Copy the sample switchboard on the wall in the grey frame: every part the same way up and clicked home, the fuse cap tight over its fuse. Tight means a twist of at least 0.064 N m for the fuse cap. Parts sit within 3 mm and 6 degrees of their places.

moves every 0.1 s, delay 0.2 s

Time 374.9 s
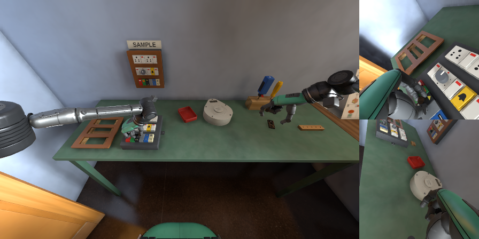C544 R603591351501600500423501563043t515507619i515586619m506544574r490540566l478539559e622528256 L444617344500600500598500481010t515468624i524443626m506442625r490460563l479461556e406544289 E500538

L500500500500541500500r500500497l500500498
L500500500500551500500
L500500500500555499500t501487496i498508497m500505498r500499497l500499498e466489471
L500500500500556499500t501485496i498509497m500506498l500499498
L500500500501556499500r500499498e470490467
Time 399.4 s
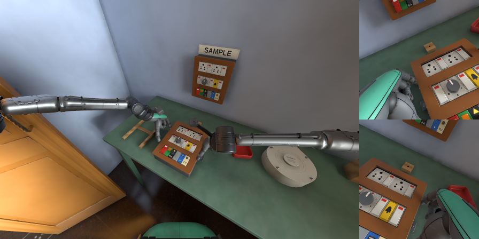C544 R524616325468595498549518585061t515495624i515598626m506544574r490541566l478539559e606545279 L478618348517595472453483414060t515504624i515401626m506457575r490460566l479461560e403533288 E500538

hold
Li504501500
hold
hold
R498500500i504501500e499497501 L502500499t500502500i504499501
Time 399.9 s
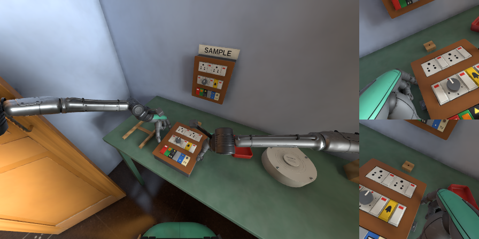C544 R524617325468595498549518585061t515495624i515598626m506544574r490541566l478539559e606545279 L478620348517595472453483414060t515504624i515402625m506457575r490460566l479461560e403533288 E500538

R498501500 L502501499i503499501
Lt500501500
R498500499t500499500
R501500499 L500500500
R503499497i503500501 L497499501i503500500
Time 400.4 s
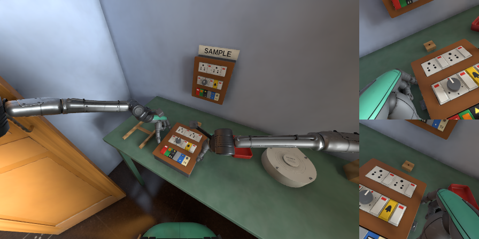C544 R524618325468595498549518585062t515495624i515599625m506544574r490541566l478539559e606545280 L478620348517595472453483413062t515506624i515401626m506457575r490460566l479461559e404534288 E500538

R505497496 L495497503
R507496495 L493496504
Ri499499500 L495496503i499499499
Ri497500500 L498495501i497500499e500495500
R496497501 L503493499i497500500
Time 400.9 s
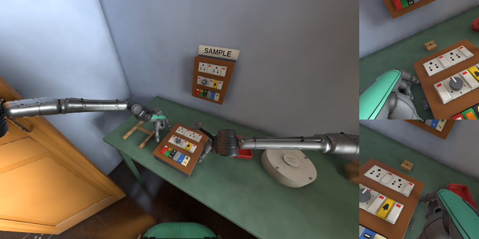C544 R526617323468595498548518586063t515494624i518600626m506544574r490541566l478539559e609545277 L476619349517594472452483414062t515506624i518401626m506457575r490460566l479461560e402534288 E500538

R490494503 L508491497
R486495506 L512495493
R484499508 L514499491
R488503506 L511504493
R494506503 L507506496
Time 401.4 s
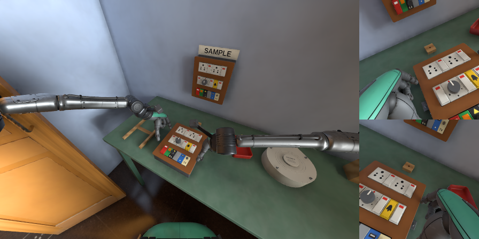C544 R522616325468595498548518586063t515494624i515600626m506544574r490541566l478539559e605545281 L479617347517594472452483414062t515506624i515401626m506457575r490460566l479461560e404531289 E500538

R498509501e496501503 L503509498
R500512501i501499500 L501512499
R500514501 L501514500i502499500
R500515501i502499500 L501515500i503499500
hold
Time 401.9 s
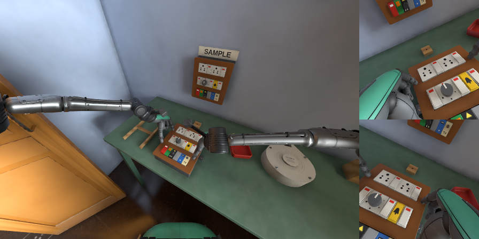C543 R520617328469595501548515586063t515494624i513600625m506544574r490541566l478539559e603546285 L482618348518595475452486413062t515506624i513401626m506457575r490460566l479461560e405532291 E500538

Ri503497501
Li503497499
hold
Ri504497501 Li503496499
R501511502 L501511498
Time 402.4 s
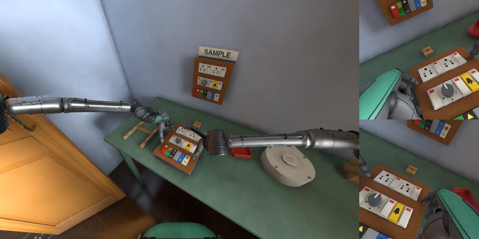C543 R520617328470595503549512586063t515494624i514601625m506544574r490541566l478539559e602546285 L482618349519595476452488413061t515506624i514402626m506457575r490460566l479461560e405532291 E500538

R501507501i504497502 L500507498
R502496500i503496502 L498494499i504496500
R506483498 L493480498
R516466493i501498500 L479462498i501500500e482483486
R526457484i498502499e528477473 L465453495i498503500e473481477
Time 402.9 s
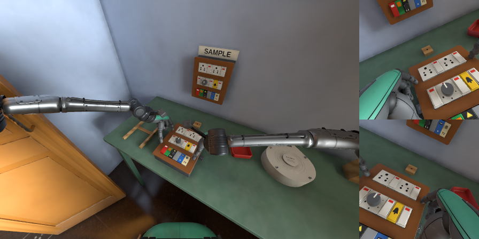C544 R520615326469595500549516586062t515494624i517598626m506544574r490541566l478539559e604544282 L481616346518595473452485413064t515506624i517398625m506457575r490460566l479461560e402530287 E500538

R530459480 L458455493i497502500e470486472
R529467482 L459463495i498501500
R520480489i499501500 L470477498
R510490495 L483489500
R504497499 L493497500
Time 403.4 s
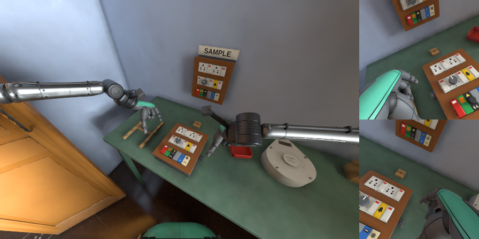C544 R533597319467595499548517586062t515494624i515599626m506544574r490541566l478539559e617536267 L463596344517595473452484414062t515506624i515400625m506457575r490460566l479461560e389524275 E500538

hold
hold
hold
hold
L500500500
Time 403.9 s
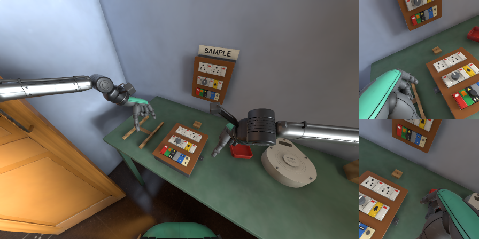C544 R535595318468595498548518586063t515494624i515600626m506544574r490541566l478539559e618535266 L461594344517594472452483414062t515506624i515400625m506457575r490460566l479461560e388524274 E500538

hold
hold
hold
hold
hold
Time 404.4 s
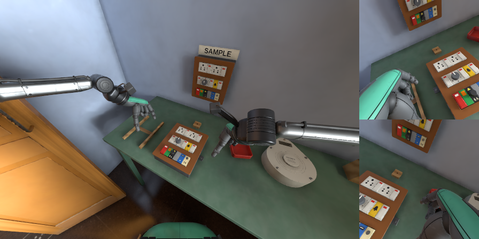C544 R535595318468595498548518586063t515494624i515600626m506544574r490541566l478539559e618535266 L461594344517594472452483414062t515506624i515400625m506457575r490460566l479461560e388524274 E500538

hold
hold
hold
hold
hold
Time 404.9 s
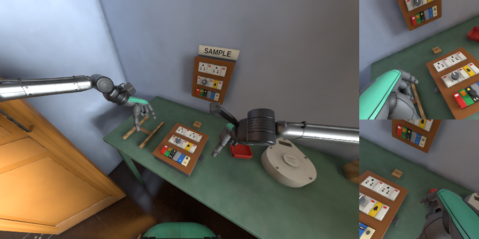C544 R535595318468595498548518586063t515494624i515600626m506544574r490541566l478539559e618535266 L461594344517594472452483414062t515506624i515400625m506457575r490460566l479461560e388524274 E500538

done
